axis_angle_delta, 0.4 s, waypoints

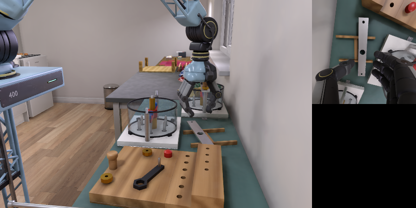R 728 197 125, 1 1 -100, -96 -29 -1, 52, tips 0 -39 176, 30 36 178, 0 36 178, -30 36 178. Camera 731 -689 406, -18 94 -29, 98 18 -1

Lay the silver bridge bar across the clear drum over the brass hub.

position: 0.6 0.0 -5.7; rotation: -0.10 -0.48 0.87 1.0; gripper: 5.2; thumb: 0.0 0.0 0.0; index: 0.0 0.0 0.0; middle: 0.0 0.0 0.0; ring: 0.0 0.0 0.0
